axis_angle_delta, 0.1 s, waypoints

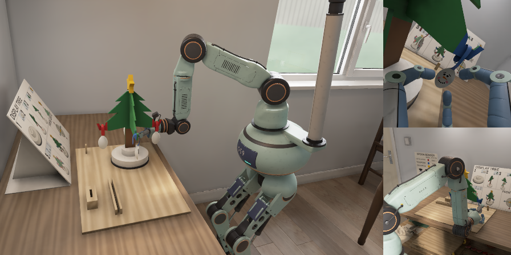R 552 -183 876, 100 -1 -2, -1 -100 4, 49, tips 0 -33 133, 28 16 133, -28 16 133. Base. Camera 799 916 1372, -42 -82 -39, -90 42 9

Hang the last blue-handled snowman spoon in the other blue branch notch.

position: -0.2 -0.1 0.0; rotation: -0.06 0.99 -0.08 0.9; gripper: 4.9; thumb: 0.0 0.0 0.0; index: -0.1 0.0 0.1; middle: -0.1 0.0 0.0
base: 0.0 0.0 0.0
